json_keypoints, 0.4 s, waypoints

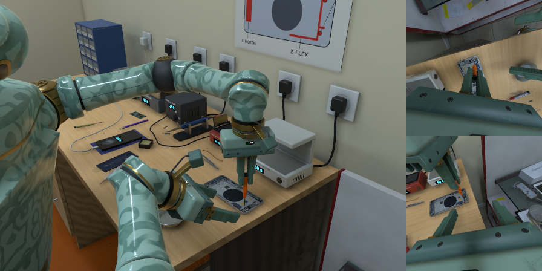R 555 43 82, 73 38 -56, 46 -89 1, 80. L 616 122 91, 0 0 -100, -99 -13 0, 10. Base. Camera 520 -506 529, 0 89 -46, 100 -1 -2
{"right": {"points": [467.2, -2.8, 149.9, 532.1, 87.1, 81.9, 578.4, -1.7, 82.5]}, "left": {"points": [616.2, 121.6, 211.0, 601.4, 119.7, 91.1, 630.8, 123.4, 91.0]}, "base": [0.0, 0.0, 0.000]}

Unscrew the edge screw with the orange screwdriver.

{"right": {"points": [467.2, -2.8, 149.8, 532.1, 87.2, 81.9, 578.4, -1.7, 82.4]}, "left": {"points": [615.3, 120.3, 206.7, 610.2, 111.8, 86.7, 620.6, 128.9, 86.7]}, "base": [0.0, -0.1, 0.000]}
